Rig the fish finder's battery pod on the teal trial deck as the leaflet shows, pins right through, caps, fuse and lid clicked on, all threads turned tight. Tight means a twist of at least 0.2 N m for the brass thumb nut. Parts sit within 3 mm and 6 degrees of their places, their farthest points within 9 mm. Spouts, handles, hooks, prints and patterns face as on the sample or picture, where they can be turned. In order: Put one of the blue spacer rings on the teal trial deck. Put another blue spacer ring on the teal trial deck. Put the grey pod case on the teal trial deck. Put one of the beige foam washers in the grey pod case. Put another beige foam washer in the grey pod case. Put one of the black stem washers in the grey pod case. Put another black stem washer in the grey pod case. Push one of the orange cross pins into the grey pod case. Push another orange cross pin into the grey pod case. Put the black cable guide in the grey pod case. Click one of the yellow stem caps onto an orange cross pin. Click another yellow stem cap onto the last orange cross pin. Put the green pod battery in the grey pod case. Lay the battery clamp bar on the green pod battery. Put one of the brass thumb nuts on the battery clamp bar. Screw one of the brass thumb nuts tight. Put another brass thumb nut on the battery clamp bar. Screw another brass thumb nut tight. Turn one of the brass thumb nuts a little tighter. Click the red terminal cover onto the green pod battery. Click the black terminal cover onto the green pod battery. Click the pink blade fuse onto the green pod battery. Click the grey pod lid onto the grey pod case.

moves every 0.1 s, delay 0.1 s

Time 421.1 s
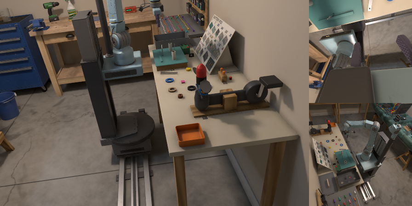C532 R492602644500600500508500400072e427531689

hold
B500503500
B500510500
B500520500
B500530500
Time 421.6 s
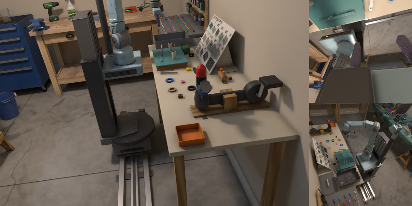C532 R492602647500600500508500400072e427531691

B500540500
B500548500
B500554500
B500558500
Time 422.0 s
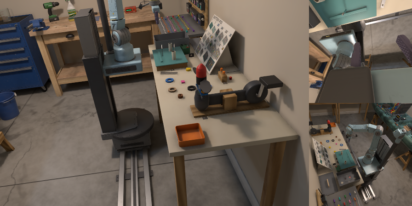C532 R490602665500600500508500400072e425531707

B500562500
B500564500
B500565500
B500564500
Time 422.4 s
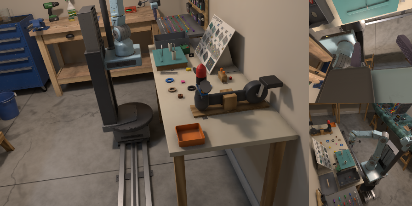C532 R488602693500600500508500400072e423531734

B500560500
B500556500
B500550500
B500544500
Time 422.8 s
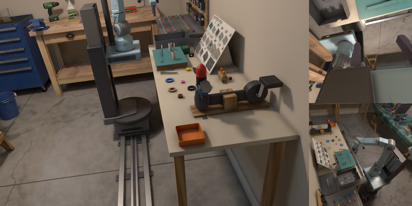C532 R485602719500600500508500400072e420531761

B500524500
hold
hold
hold
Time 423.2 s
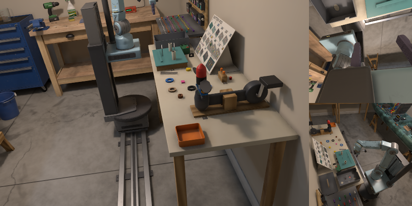C532 R485602727500600500508500400072e419531774

hold
hold
hold
hold
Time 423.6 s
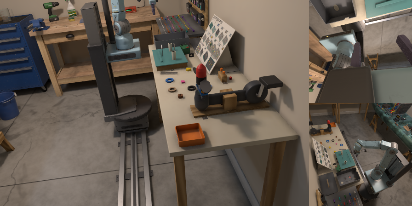C532 R485602728500600500508500400072e419531773

R498507493
R496516484500500498500
R494526474501499494500
R493533469501498490500
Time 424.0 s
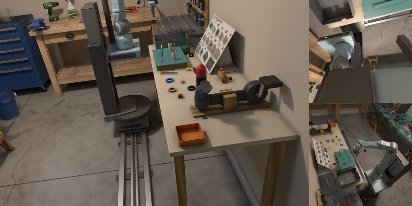C532 R483607723502600500509500400072e420531772

R493537466501498487500
R492537464502497485500
R492537463502497484500
R493537463502498483500
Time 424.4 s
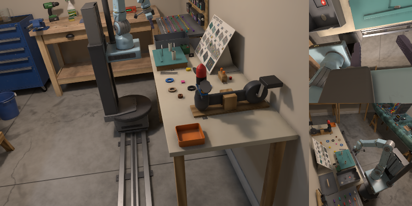C532 R480623708522598504513501401072e425532764

R492538463502498483500
R492538462502497483500
R492538462503497483500
R492537462503498483500e496524436
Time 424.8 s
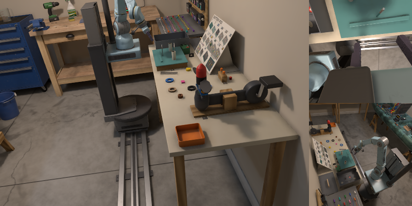C532 R476640692545589508517501401072e431536745

R492536464503498484500
R492538465503498484500
R494539468503498486500
R494538473502498488500
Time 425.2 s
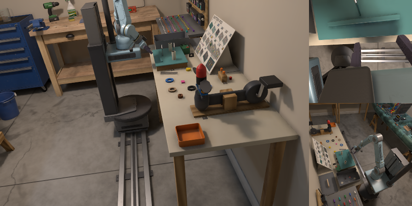C532 R472657677564576514521501402072e427548717

R496530483501499493500
R498522491500500497500
R500511497
R499503499
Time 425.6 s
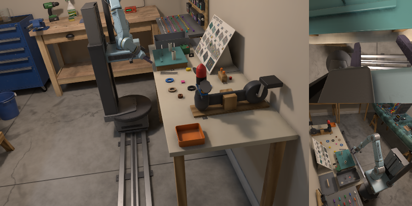C532 R471669670570569516522500403072e422562701

hold
hold
R500497495501497500500
R500495489501493500500
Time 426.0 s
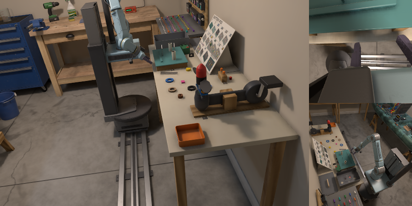C532 R470668669570569518524501403072e422563700

R500497482500488500500
R499500478500485500500
R499503481500487500500
R500505487500492500500
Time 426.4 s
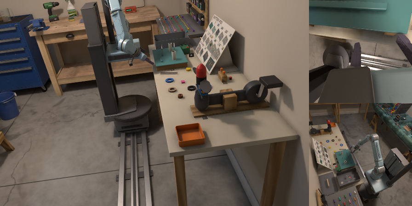C532 R470668662566569530540501408072e423567696

R500503494500496500500
hold
hold
hold
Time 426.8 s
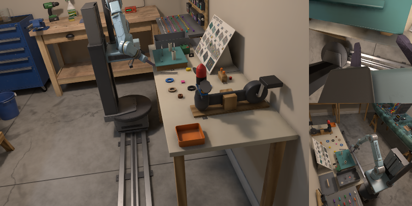C532 R470669659564569533545501411072e423571693

R500496500
R500492500
R500491500
R500493500
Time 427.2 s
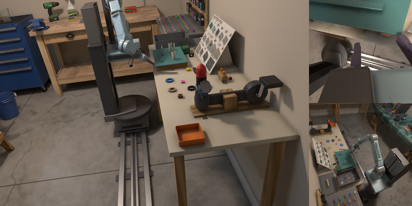C532 R470666659564569533545501411072e423569694

R500496500
hold
hold
B500499500
B500496500
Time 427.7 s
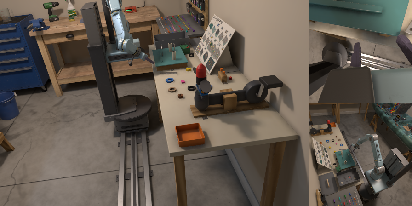C532 R470665659564569533545501411072e423569695

B500489500
B500481500
B500472500
B500465500
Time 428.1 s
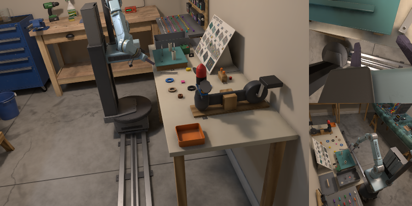C532 R470665653564569533545501411072e424569690

B500459500
B500454499
B500448499
B500443500
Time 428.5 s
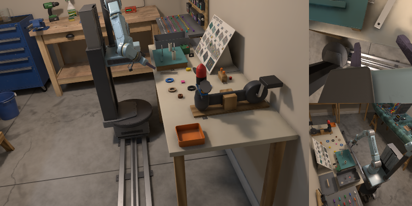C532 R472665634564569533545501411072e425569672

B500438500
B500436500
B500434499
B500434499
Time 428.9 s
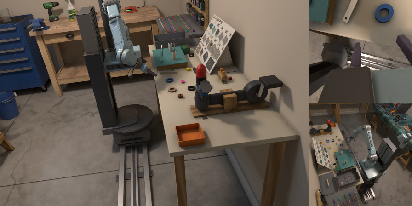C532 R474665607564569533545501411072e428569646

B500432500
B500432500
B501434500
B501437499
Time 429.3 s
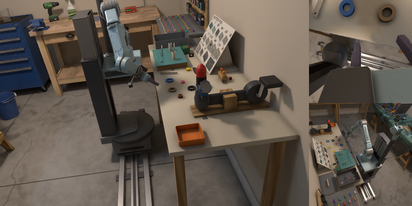C532 R477665577564569533545501411072e430569616

B500440499
B500446500
B500450500
B500456500
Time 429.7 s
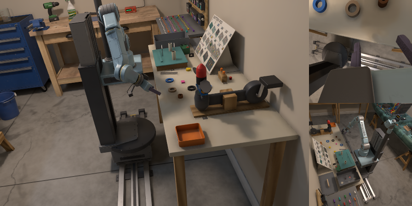C532 R479665551564569533545501411072e432569590

B500463500
B500470500
B500477500
B500484500
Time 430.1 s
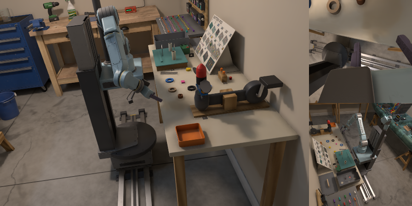C532 R481665535564569533545501411072e434569570

B500492500
hold
hold
hold
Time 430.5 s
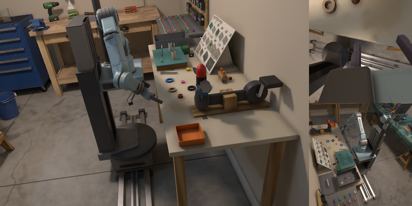C532 R481665533564569533545501411072e434569568

hold
R500498500
R500490500
R500479500
R501465500
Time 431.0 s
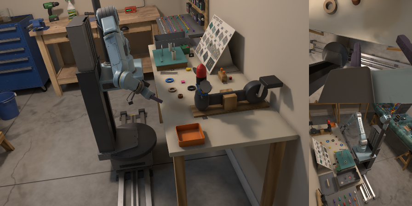C532 R481664533564569533545501411072e434567569

R502455502500500501500
R510453507498501503500
R519456512497502506489
R529465518496502509500
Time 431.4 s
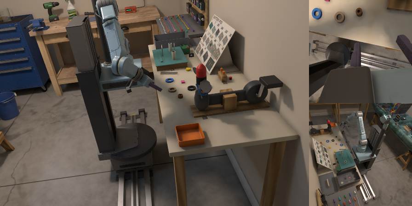C532 R483646534563571531544500410072e435557579

R536474522495502511500
R540481525495503512500
R542485526495503512500
R542487526494503512500
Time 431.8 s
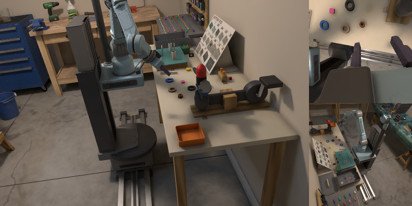C532 R498633543552582524540501408061e445547594

R542487526494503512500
R542486527495504512500
R542487526495504512500
R541487526495503512500
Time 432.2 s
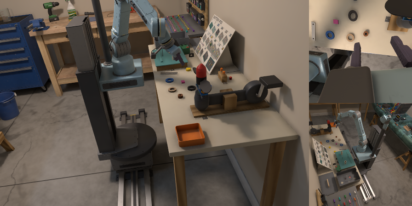C532 R516627554537592515535501407061e456544607

R541487527496503512500
R542486526496504513500
R541487525496504513500
R540488526496503512500
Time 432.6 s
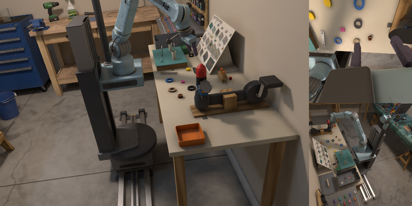C532 R535621565519598507530500405061e468545614

R536493523496502510500
R529507518497502508500
R521524513498502507500
R511539507499501504500
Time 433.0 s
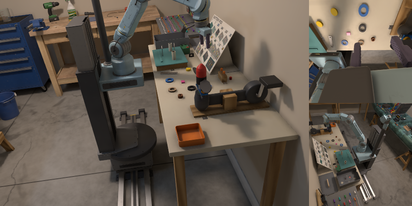C532 R551619575504600501527500404061e482551618

R504549503500500502500
R501553500
R500553500
R499553500
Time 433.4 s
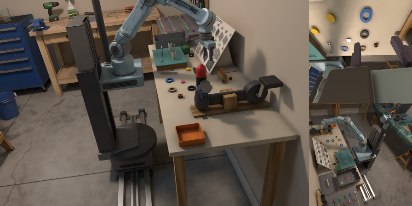C532 R554639577499600500526500403061e490558617

R500553500
R500551500
R500548500
R500537500
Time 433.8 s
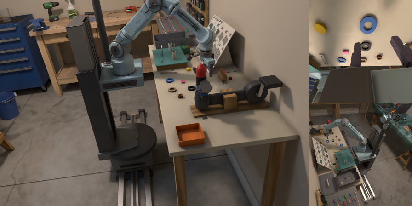C532 R554662577499600500526500403061e497566613

R500524500e510511499
R500511500
hold
hold
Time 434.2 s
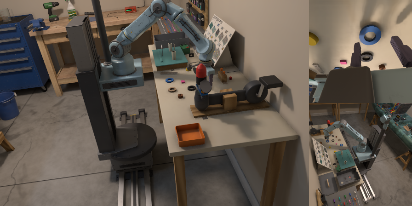C532 R554674577499600500526500403061e501571612

hold
R499507502
R498514503500501499500
R498516503
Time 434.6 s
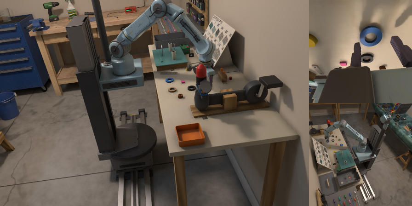C532 R554676577499600500526500403061e501572612

R499513501500500500500
R500508500
hold
hold
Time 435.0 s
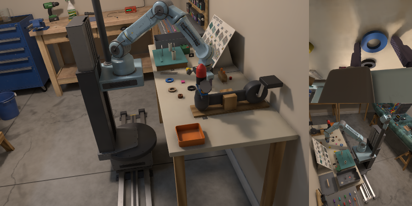C532 R553681578500600500525500403061e503574611

R500500500500500500460
R500500500500500500460
R500500500500500500460
R500500500500500500460
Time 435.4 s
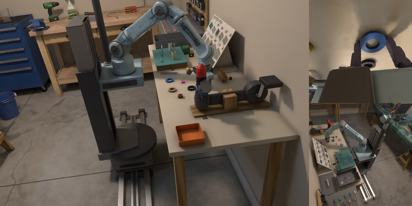C532 R553681578500600500525500403050e503574611

R500500500500500500490
R500500500500500500490
R500500500500500500490
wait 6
R500491500
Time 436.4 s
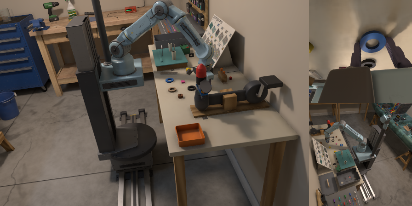C532 R553681578500600500525500403049e503574611

R499481502500501500500
R495472511500506500500
R491468522500512500500
R487470533500521500500
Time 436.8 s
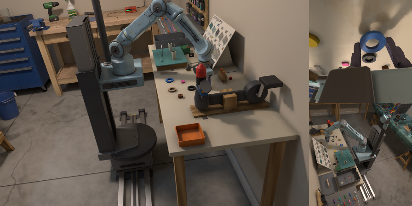C532 R552674580500600500522500402049e500569614

R484477540500528501500
R482482544500532501500
R481484544501533500500
R481486544501533500500
